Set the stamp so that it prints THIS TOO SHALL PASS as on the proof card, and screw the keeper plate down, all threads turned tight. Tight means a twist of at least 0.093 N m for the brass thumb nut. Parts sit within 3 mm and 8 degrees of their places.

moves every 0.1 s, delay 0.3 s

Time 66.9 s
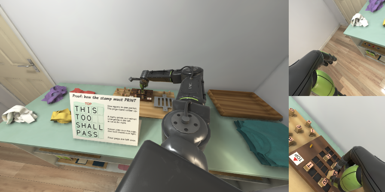C540 R494627423498600498491502600004t515533624i516559625m507545563r490542556l478541551e557557351 L358560234500600500586500449096t515512623i521394624m504394625r487393622l472396602e394552158 E440540

R485503530502510500500
R491511520501507500500
R496514511501504499500
R500513503
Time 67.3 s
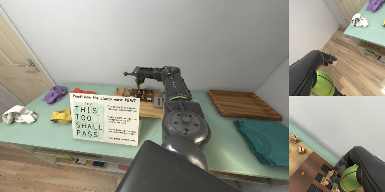C540 R485629441498600498512502599004t515533624i516559625m507545563r490542556l478541551e529561358 L358560234500600500586500449096t515512623i521394624m504394625r487393622l472396602e394552157 E440540

R501508499
hold
R500499498501500500500
hold
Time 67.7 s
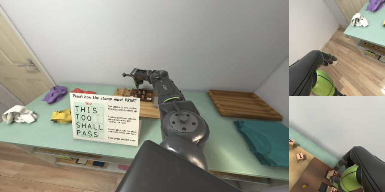C540 R484635444499600499516501599004t515533624i516559625m507545563r490542556l478541551e521565357 L358560234500600500586500449096t515512623i521394624m504394625r487393622l472396602e394552157 E440540

hold
R501499499500501500500
R500501500500502501500
R499501500500502501500
